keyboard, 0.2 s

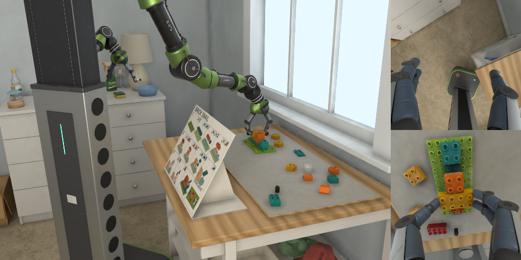R 274 555 1699, -6 100 -2, -98 -6 -21, 57, tips 0 -37 145, 12 38 146, -12 38 146. L -394 328 1961, 0 98 21, 96 6 -27, 126, tips 0 75 145, 12 -74 147, -12 -74 147. Base. Camera 634, -1 30 95, 100 4 0

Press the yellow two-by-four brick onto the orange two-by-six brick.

R> a1 f3 x15
